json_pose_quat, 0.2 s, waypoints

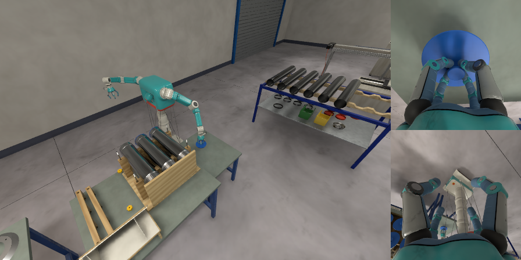R 390 -397 527, -3 5 -100, -99 13 4, 76, tips 0 -44 123, 44 0 123, 0 44 123, -44 0 123. L -116 629 68, 0 4 -100, -70 71 2, 19, tips 0 14 123, 14 0 122, 0 -18 124, -18 0 123. Base. Camera 864 1670 1464, -50 -58 -64, -73 68 -4
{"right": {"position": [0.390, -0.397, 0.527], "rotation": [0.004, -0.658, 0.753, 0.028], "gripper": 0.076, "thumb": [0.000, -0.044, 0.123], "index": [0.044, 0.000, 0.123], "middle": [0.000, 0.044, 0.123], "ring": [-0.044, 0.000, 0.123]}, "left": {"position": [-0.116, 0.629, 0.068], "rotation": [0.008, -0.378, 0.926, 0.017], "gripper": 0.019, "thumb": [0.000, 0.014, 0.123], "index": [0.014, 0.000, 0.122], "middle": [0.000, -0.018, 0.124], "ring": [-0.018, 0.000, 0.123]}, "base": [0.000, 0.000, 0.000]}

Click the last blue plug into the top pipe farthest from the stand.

{"right": {"thumb": [0.000, -0.045, 0.123], "index": [0.045, 0.000, 0.123], "middle": [0.000, 0.045, 0.123]}, "left": {"position": [-0.085, 0.612, 0.106], "rotation": [0.012, -0.357, 0.932, 0.059], "gripper": 0.004, "thumb": [0.000, -0.005, 0.112], "index": [-0.010, -0.001, 0.106], "middle": [-0.001, 0.012, 0.105], "ring": [0.012, 0.000, 0.104]}}
